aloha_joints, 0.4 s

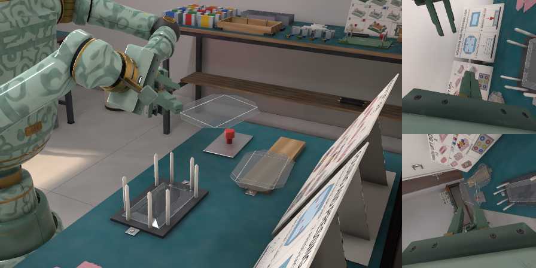R joints 68 35 -41 92 115 -76 81, 592 -88 286, 29 83 -49, -16 -46 -87, 24. L joints 80 37 -98 121 -2 -68 26, 551 26 213, 87 -47 -11, -12 2 -99, 0. Torso joints 301. Base. Camera 983 -849 583, -36 84 -41, 92 40 2
[1.390, 0.643, -1.702, 2.107, -0.034, -1.179, 0.451, 0.00, 1.185, 0.610, -0.710, 1.613, 1.999, -1.333, 1.418, 0.22, 0.301, 0.000, 0.000, 0.000]

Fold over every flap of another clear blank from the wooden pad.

[1.399, 0.636, -1.716, 2.133, -0.049, -1.157, 0.437, 0.00, 1.181, 0.611, -0.712, 1.617, 1.990, -1.330, 1.420, 0.22, 0.302, 0.000, 0.000, 0.000]
